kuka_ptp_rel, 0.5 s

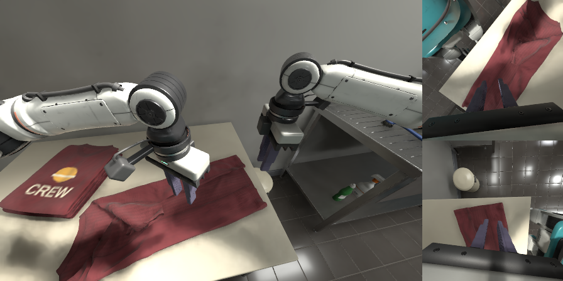R joints 94 41 -82 107 96 -99 -23, 430 -162 218, 0 0 -100, -100 0 0, 26. L joints 92 27 -79 121 98 -99 64, 331 69 213, 0 0 -100, 50 87 0, 34. Torso joints 404. Base. Head 0 42. Camera 154 0 559, 74 0 -67, 0 -100 0

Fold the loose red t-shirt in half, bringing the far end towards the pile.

R: PTP_REL {A1 -0.01, A2 -0.05, A3 -0.02, A4 -0.09, A5 -0.01, A6 0.00, A7 -0.04}
L: PTP_REL {A1 -0.02, A2 0.03, A3 -0.01, A4 -0.05, A5 -0.01, A6 0.01, A7 -0.08}
SET_base({forward -10.6, left 1.0, turn_left -14.24})
